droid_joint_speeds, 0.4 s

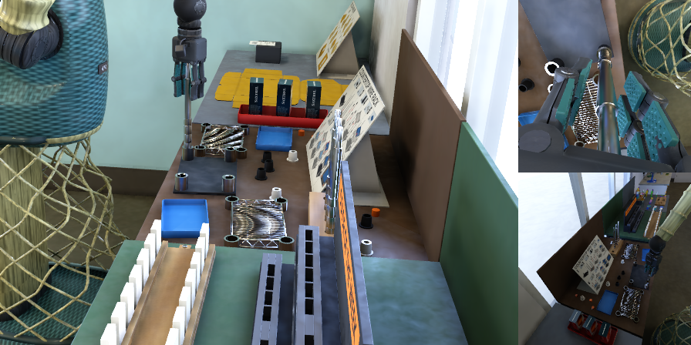R joints 158 9 32 136 -34 -35 -14, 471 -47 209, 0 0 -100, -95 32 0, 40. Torso joints 604. Base. Camera 1044 -1877 753, -18 91 -38, 98 21 5

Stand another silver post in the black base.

[0.12, 0.14, 0.09, -0.05, 0.07, -0.25, -0.04, 0.64, -0.001, 0.000, 0.000, 0.000]
